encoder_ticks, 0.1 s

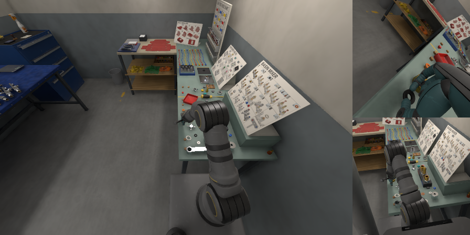R joints -15 42 -3 103 50 -3 -43, 561 108 816, 0 0 -100, 100 10 0, 9, tips 15 23 91, 15 53 92, 5 37 56. Torso joints 548. Base. Head 0 50. Camera 17 159 1516, 64 0 -77, 0 -100 0
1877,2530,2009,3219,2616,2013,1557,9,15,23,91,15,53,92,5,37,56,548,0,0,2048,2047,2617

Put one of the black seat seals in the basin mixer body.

1831,2508,1956,3225,2633,2045,1563,0,14,26,90,16,49,90,5,38,54,548,0,0,2048,2047,2617
